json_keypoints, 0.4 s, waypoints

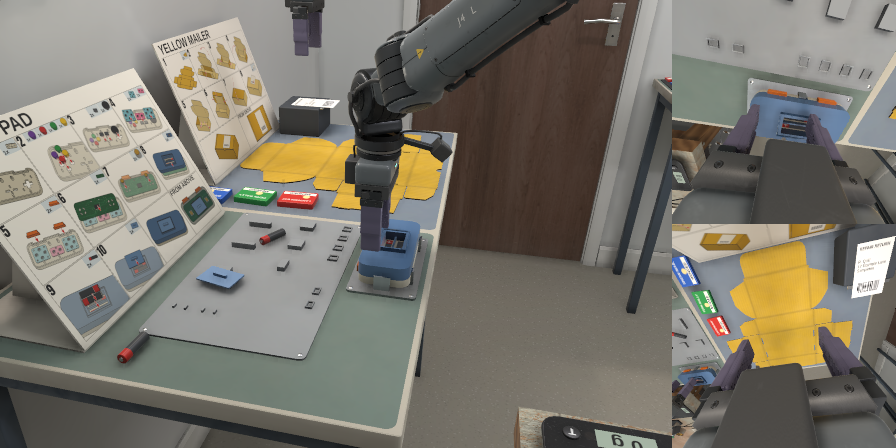R 370 -268 257, 0 0 -100, 0 -100 0, 94. L 132 200 70, 0 0 -100, 0 -100 0, 68. Base. Camera 9 964 470, 21 -87 -45, -97 -24 0
{"right": {"points": [369.6, -268.4, 376.9, 369.5, -211.4, 256.9, 369.6, -325.4, 256.9]}, "left": {"points": [131.9, 199.4, 190.0, 132.2, 155.7, 70.0, 132.7, 243.3, 70.0]}, "base": [0.0, 0.0, 0.000]}

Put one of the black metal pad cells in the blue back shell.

{"right": {"points": [369.9, -268.2, 376.7, 369.9, -211.2, 256.7, 369.9, -325.2, 256.7]}, "left": {"points": [227.7, 296.9, 189.8, 227.2, 256.1, 69.9, 229.5, 337.6, 69.8]}}
